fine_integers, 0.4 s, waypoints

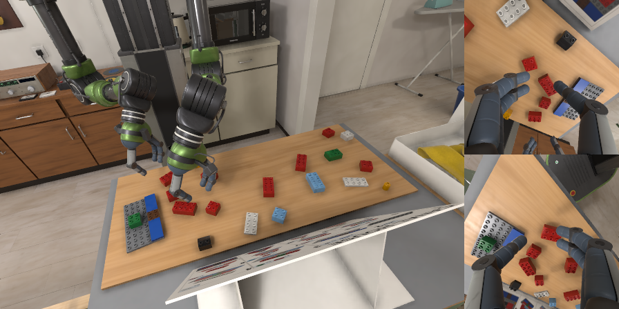R 393 5 94, 4 3 -100, -85 53 -2, 46, tips 0 -32 145, 12 31 146, -12 31 146. L 553 153 121, -1 0 -100, 60 -80 0, 37, tips 0 28 145, 12 -26 146, -12 -26 146. Camera 941 230 547, -76 4 -64, 13 99 -9
39340,472,9371,-15031,27001,173,4588,0,-3201,14519,1152,3097,14638,-1151,3099,14636,55293,15339,12080,-29793,-9886,83,3697,0,2768,14541,1151,-2642,14626,-1152,-2637,14643

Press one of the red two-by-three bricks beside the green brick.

39322,2800,8319,-23796,20862,164,4639,0,-3227,14523,1152,3108,14652,-1152,3157,14650,55302,15336,12072,-29792,-9885,85,3697,0,2718,14489,1152,-2657,14623,-1151,-2651,14640
